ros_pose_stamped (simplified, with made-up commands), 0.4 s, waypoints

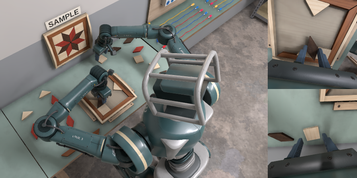R 602 -75 41, 20 4 -98, -20 98 0, 61. L 375 101 43, 0 0 -100, -100 0 0, 33. Base. Camera -122 422 1051, 36 -40 -84, -67 -74 6
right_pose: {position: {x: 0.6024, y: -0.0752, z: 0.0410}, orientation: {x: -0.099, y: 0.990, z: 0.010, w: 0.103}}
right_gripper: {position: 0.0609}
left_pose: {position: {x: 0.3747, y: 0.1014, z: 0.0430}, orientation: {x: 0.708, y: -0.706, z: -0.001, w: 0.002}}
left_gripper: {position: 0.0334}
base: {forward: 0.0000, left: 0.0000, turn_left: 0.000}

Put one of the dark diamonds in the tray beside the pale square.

right_pose: {position: {x: 0.6015, y: -0.0750, z: 0.0221}, orientation: {x: -0.099, y: 0.990, z: 0.010, w: 0.102}}
left_pose: {position: {x: 0.3744, y: 0.1022, z: 0.0306}, orientation: {x: 0.708, y: -0.706, z: -0.001, w: 0.002}}
left_gripper: {position: 0.0260}
base: {forward: -0.0001, left: 0.0000, turn_left: 0.000}
